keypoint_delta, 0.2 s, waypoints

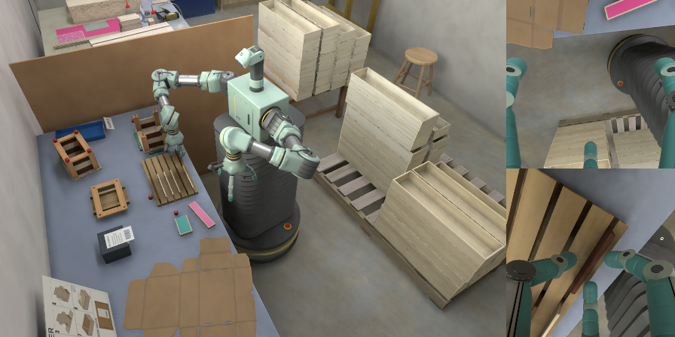R -405 1398 1478, 0 100 0, 91 0 42, 37, tips 0 -26 146, 23 13 146, -23 13 146. L -71 1125 1019, 0 100 0, -76 0 65, 142, tips 0 82 147, 71 -41 147, -71 -41 147. Base. Camera 1444, 0 72 70, 100 0 0

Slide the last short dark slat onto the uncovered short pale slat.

R500507500519501509479501491t500513502i490495501m510495501 L500500501500499500498499499 B500500500
